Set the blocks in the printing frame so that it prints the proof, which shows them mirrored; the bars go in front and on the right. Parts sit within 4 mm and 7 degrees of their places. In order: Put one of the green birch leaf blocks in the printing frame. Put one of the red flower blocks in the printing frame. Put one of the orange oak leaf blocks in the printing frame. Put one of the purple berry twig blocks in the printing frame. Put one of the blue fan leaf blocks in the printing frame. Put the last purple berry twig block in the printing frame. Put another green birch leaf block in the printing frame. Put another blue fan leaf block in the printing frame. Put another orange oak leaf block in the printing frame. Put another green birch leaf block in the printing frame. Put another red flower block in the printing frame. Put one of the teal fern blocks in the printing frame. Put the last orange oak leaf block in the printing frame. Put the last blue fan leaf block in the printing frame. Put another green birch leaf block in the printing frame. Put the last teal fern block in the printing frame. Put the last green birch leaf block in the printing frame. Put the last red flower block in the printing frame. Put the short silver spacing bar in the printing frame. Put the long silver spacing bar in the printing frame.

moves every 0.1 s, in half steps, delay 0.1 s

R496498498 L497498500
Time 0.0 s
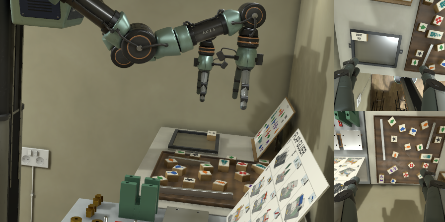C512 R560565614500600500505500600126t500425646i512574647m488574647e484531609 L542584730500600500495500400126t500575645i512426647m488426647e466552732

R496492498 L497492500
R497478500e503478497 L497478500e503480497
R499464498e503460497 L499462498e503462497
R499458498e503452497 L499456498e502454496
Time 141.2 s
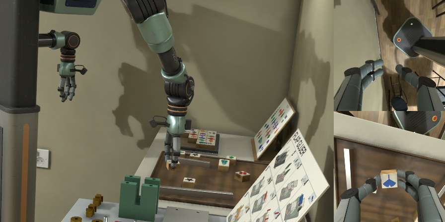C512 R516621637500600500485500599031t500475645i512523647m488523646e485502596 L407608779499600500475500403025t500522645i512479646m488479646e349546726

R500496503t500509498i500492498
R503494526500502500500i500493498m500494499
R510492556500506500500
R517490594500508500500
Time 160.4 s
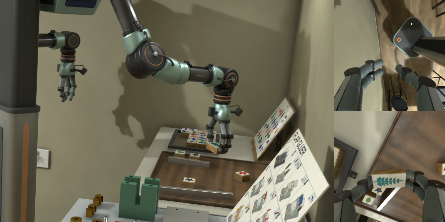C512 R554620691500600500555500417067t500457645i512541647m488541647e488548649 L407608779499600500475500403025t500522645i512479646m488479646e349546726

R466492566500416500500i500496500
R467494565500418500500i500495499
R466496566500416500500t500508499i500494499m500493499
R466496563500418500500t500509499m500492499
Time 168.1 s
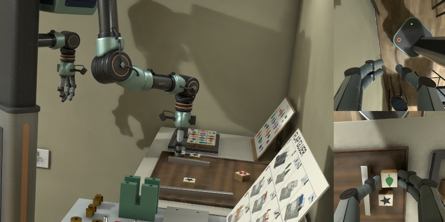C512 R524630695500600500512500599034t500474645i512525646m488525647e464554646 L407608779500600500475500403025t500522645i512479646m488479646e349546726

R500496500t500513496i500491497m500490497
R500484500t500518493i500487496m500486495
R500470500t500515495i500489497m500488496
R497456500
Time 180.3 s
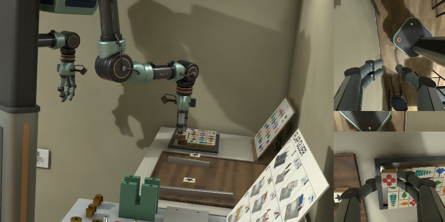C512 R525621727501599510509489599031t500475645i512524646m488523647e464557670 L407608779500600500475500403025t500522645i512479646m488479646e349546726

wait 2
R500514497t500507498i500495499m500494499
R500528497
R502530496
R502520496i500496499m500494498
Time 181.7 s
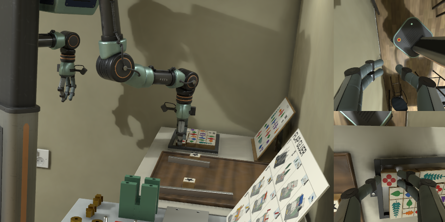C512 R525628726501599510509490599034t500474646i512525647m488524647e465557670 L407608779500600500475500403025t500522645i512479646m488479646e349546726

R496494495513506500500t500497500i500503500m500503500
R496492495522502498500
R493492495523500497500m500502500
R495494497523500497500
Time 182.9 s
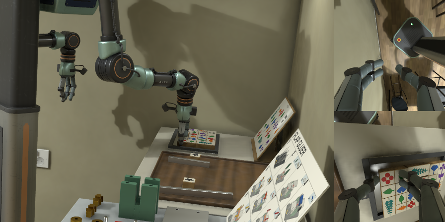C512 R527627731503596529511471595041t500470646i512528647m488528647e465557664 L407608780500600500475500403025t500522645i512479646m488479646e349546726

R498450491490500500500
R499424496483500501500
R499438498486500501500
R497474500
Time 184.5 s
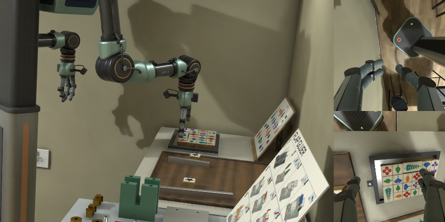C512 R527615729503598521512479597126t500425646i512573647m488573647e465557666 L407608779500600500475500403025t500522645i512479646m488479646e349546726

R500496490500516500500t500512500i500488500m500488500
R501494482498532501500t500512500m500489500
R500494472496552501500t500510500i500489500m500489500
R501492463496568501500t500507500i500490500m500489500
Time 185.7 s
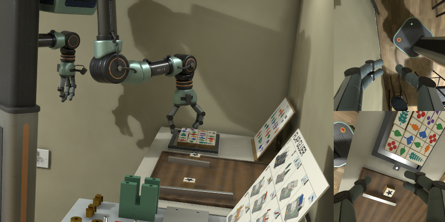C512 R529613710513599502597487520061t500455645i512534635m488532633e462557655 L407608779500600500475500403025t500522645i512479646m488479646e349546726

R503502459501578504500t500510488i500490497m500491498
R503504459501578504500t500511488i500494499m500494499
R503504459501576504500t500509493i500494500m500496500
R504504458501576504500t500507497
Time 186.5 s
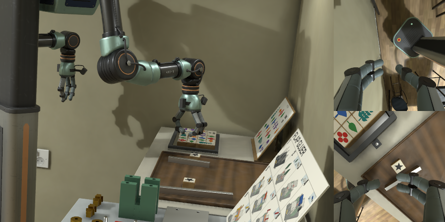C512 R531616692504600496562494422029t500475629i512521631m488521631e470552641 L407608779500600500475500403025t500522645i512479646m488479646e349546726

R503510459504578502500t500501500i500499500m500499500
R504512458504578502500t500501500i500501500m500501500
R502514458506576501500i500501500m500501500
R501514460506570501500
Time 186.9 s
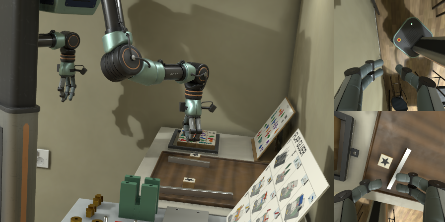C512 R532619684500600497512497401026t500477629i512520631m488521631e473547632 L407608779500600500475500403025t500522645i512479646m488479646e349546726

R500510472504552499500
R501504482502534499500
R499500493500516500500
hold
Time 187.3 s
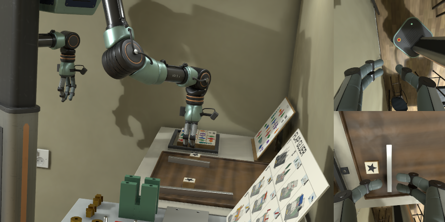C512 R532621678500600500479500402026t500478629i512521631m488521630e474545627 L407608779500600500475500403025t500522645i512479646m488479646e349546726

hold
hold
hold
hold
R498526501
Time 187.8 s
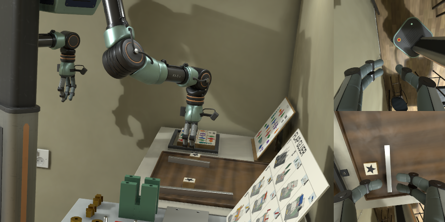C512 R532621678500600500478500402026t500478629i512521631m488521630e474545627 L407608779500600500475500403025t500522645i512479646m488479646e349546726

R500552503
R500560503
R500544503
R498528501
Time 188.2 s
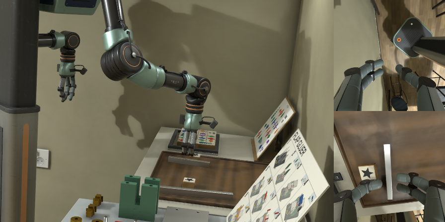C512 R532630679499600500478500402026t500478629i512521631m488521630e472548633 L407608779500600500475500403025t500522645i512479646m488479646e349546726

R499514498
hold
R497506497t500499502
Rt500504502i500495500m500495500
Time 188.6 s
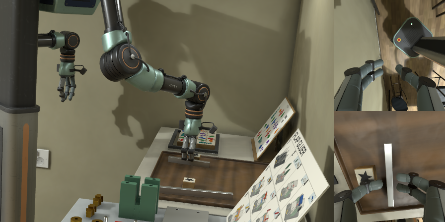C512 R532632679500600500479500402025t500479628i512521631m488521630e472549634 L407608779500600500475500403025t500522645i512479646m488479646e349546726

hold
Ri500495500m500495500
Rt500502501i500495500m500495500
Rt500502501i500495500m500495500
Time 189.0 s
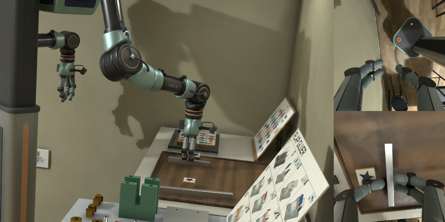C512 R532632679500600501479501402016t500483628i512516631m488516630e472549634 L407608779500600500475500403025t500522645i512479646m488479646e349546726

Rt500502501i500495500m500495500
Rt500503501i500495500m500495500
Rt500503501i500495500m500495500
Rt500504501i500495500m500495500
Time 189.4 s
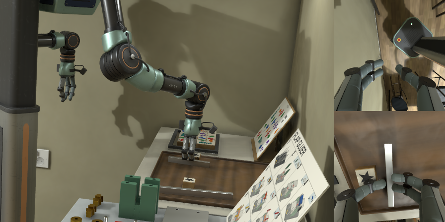C512 R532633679500600501479501402007t500486629i512510631m488510631e472549634 L407608779500600500475500403025t500522645i512479646m488479646e349546726

Rt500504501i500495500m500495500
Rt500504501m500496500
Rt500504500
R497502500t500505500
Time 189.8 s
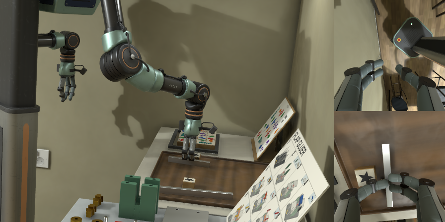C512 R532633679500600500479500402000t500490629i512505631m488505631e472549634 L407608779500600500475500403025t500522645i512479646m488479646e349546726

R497498500t500501499i500499499
R497492500t500503498i500496498m500496498
R497482500t500506496i500494497m500494497
R499470498t500507496i500494496m500494496
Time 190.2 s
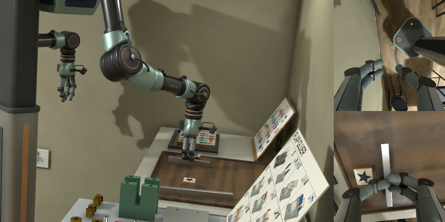C512 R532632679500600500478500402000t500493628i512503630m488503630e472548633 L407608779499600500475500403025t500522645i512479646m488479646e349546726

R499458498i500495497m500495497
R499456498
R498460501t500503498i500497498m500497498
R498472501t500500501i500500501m500499500
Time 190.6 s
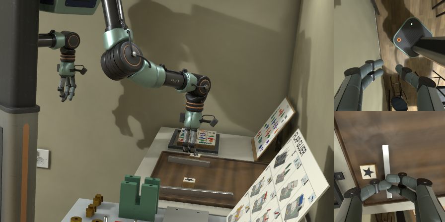C512 R532625679500600500478500402000t500495627i512502629m488502629e473547630 L407608779500600500475500403025t500522645i512479646m488479646e349546726

Rt500499501i500501501m500501501
hold
hold
hold
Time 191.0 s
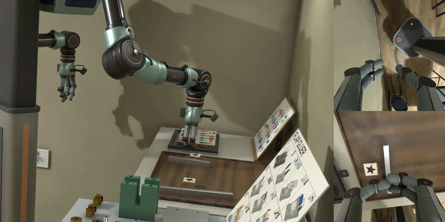C512 R532622679500600500478500402000t500494629i512503630m488503630e474545628 L407608779500600500475500403025t500522645i512479646m488479646e349546726

R494500502t500499500i500501500m500501500
R490504503500498500500t500494501i500507500m500507500
R484510503t500487502i500511500m500514500
R481514502t500486501i500516500m500516500
R483516504t500490500
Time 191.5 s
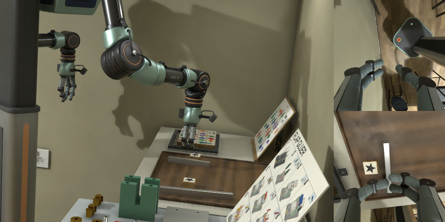C512 R530623679499600500479500402009t500485630i512511630m488512630e472546629 L407608779500600500475500403025t500522645i512479646m488479646e349546726

R485516504
R490520503
R496520501
R498518501
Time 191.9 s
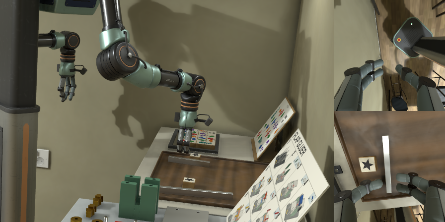C512 R528628680499600500479499402025t500478630i512521630m488521630e469548631 L407608779500600500475500403025t500522645i512479646m488479646e349546726

R498518501
R498518501
R499516498
R499512498
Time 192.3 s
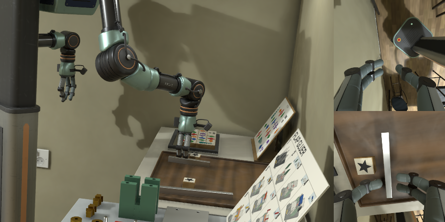C512 R528632680499600500479500402026t500478630i512521630m488521630e469549633 L407608779500600500475500403025t500522645i512479646m488479646e349546726

R497508497
R498504494
R497502490
R496500485
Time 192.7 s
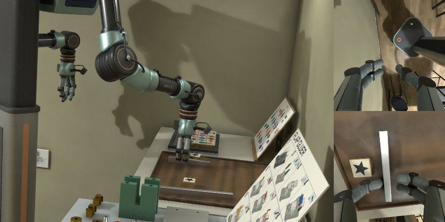C512 R528633679500600500479500402026t500478630i512521630m488521630e469549633 L407608779500600500475500403025t500522645i512479646m488479646e349546726

R495498484
R495498484
R496498485
R497498490
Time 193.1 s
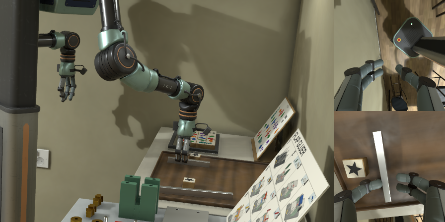C512 R527633676500600500479500402026t500478630i512521630m488521630e468548630 L407608779500600500475500403025t500522645i512479646m488479646e349546726

R497498493
hold
hold
hold
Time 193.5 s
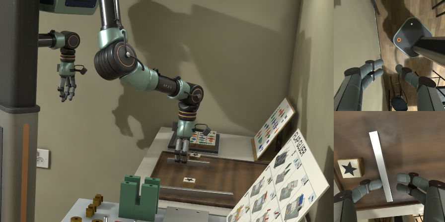C512 R527633675500600500479500402026t500478630i512521630m488521630e468547629 L407608779500600500475500403025t500522645i512479646m488479646e349546726

hold
hold
R500498503
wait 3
R498500494
R497500490
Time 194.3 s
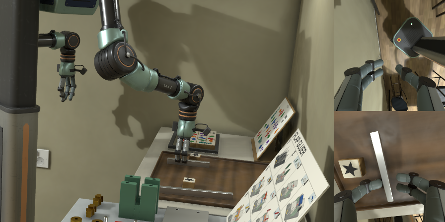C512 R527633675500600500479500402026t500478630i512521630m488521630e468547629 L407608779500600500475500403025t500522645i512479646m488479646e349546726

R497498487
R497498490502498499500
R502498493502494499500
R507498499500490500500
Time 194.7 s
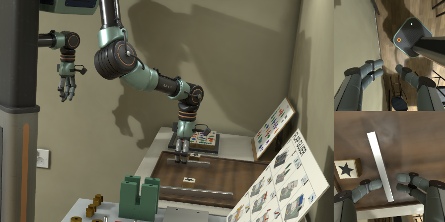C512 R526633673500600500480500402026t500478630i512521630m488521630e469546626 L407608779500600500475500403025t500522645i512479646m488479646e349546726

R515498506500482500500
R518498506500474500500
R518498506500474500500
R515498503499480498500
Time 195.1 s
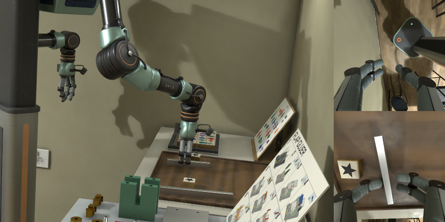C512 R530633673500600500494500400026t500478630i512521630m488521630e471546629 L407608779500600500475500403025t500522645i512479646m488479646e349546726

R508500501499490498500
R503498500500496500500
hold
hold
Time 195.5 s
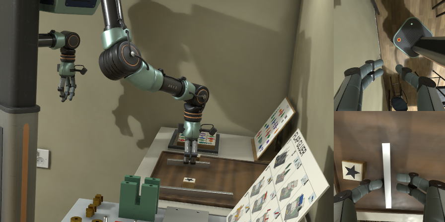C512 R531633674500600500501500400026t500478630i512521630m488521630e472547629 L407608779500600500475500403025t500522645i512479646m488479646e349546726

R498498501500504500500
R500498503500506500500t500506500i500496500m500496500
Rt500507500i500495500m500495500
Rm500495500
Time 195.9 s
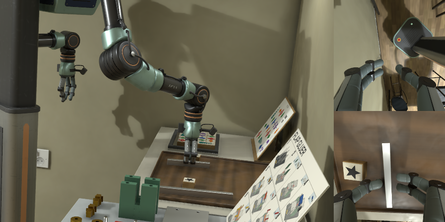C512 R532633674500600500499500400021t500481630i512519630m488519630e472547630 L407608779500600500475500403025t500522645i512479646m488479646e349546726

Rt500503500i500495500m500495500
Rt500502500i500495500m500495500
Rt500502500i500495500m500495500
Rt500498499i500495500m500495500
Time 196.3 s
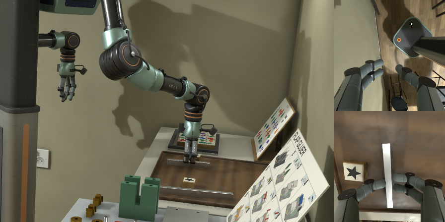C512 R532633674500600500498500400011t500485630i512513630m488513630e472547630 L407608779500600500475500403025t500522645i512479646m488479646e349546726

Ri500495500m500495500
Rt500498500i500495500m500500501
Ri500495500m500501500
Rt500501500i500500499m500499500
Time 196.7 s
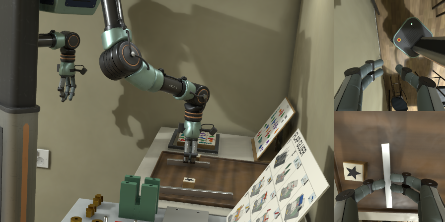C512 R531633674500600500498500400009t500483629i512508631m488509631e472547630 L407608779500600500475500403025t500522645i512479646m488479646e349546726

Rt500505498i500498498m500496498
Rt500508496i500496497m500494497
Rt500509495i500494496m500493496
Ri500493496
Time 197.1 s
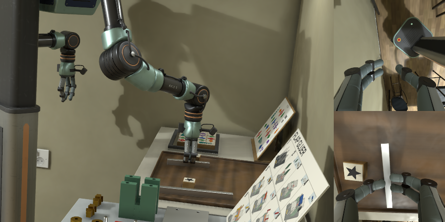C512 R531633674500600500498500400008t500484630i512509631m488509631e472547630 L407608779500600500475500403025t500522645i512479646m488479646e349546726

R500496500t500510495
R498490501
R498482501
R497474500
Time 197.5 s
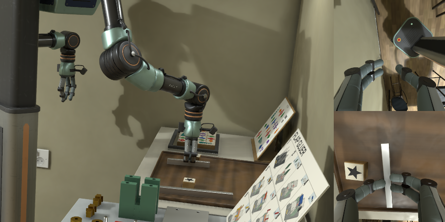C512 R531632674500600500499500400007t500484630i512509631m488509631e472546629 L407608779500600500475500403025t500522645i512479646m488479646e349546726

R499464498
R498456501
R498458501
R498464501
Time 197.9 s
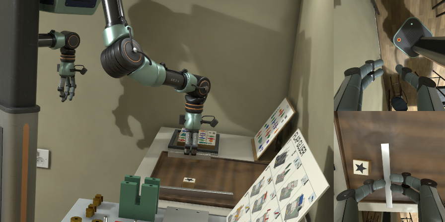C512 R531624674500600500499500400007t500484630i512509631m488509631e474543624 L407608779500600500475500403025t500522645i512479646m488479646e349546726

R498478501
hold
hold
hold
R503494523500502500500
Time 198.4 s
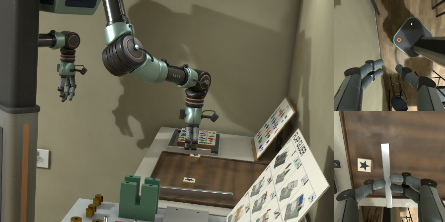C512 R531622674500600500498500400007t500484630i512509631m488509631e474542623 L407608779500600500475500403025t500522645i512479646m488479646e349546726

R507490553500504500500
R513488590499506498500
R515490611499508498500
R516496625500508500500
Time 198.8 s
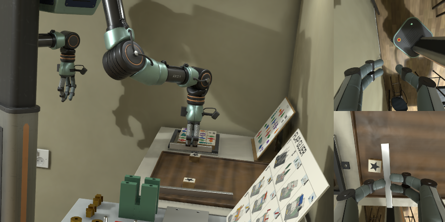C512 R534620686500600500495500400007t500484630i512509631m488509631e474550639 L407608779500600500475500403025t500522645i512479646m488479646e349546726

R516502625500508500500
R517512623500508500500
R515516614500506500500
R512514585502504499500
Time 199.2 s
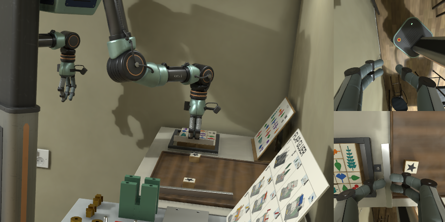C512 R537622711499600500490500401007t500484630i512509631m488509631e476555666 L407608780500600500475500403025t500522645i512479646m488479646e349546726

R506510552500504497500t500510493i500493497m500493497
R501504520
hold
hold
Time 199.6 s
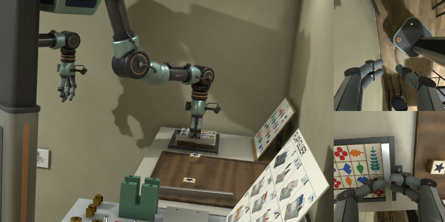C512 R539624722500600499487499401007t500484630i512509631m488509631e477554673 L407608780500600500475500403025t500522645i512479646m488479646e349546726

hold
hold
hold
R499514498
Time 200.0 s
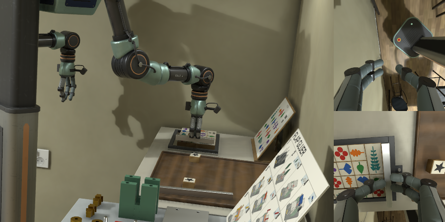C512 R539624721500600500487500401007t500485630i512509631m488509632e477554673 L407608779500600500475500403025t500522645i512479646m488479646e349546726

R499526498
R498524501501498502500
R501510507
R501504504502500506500
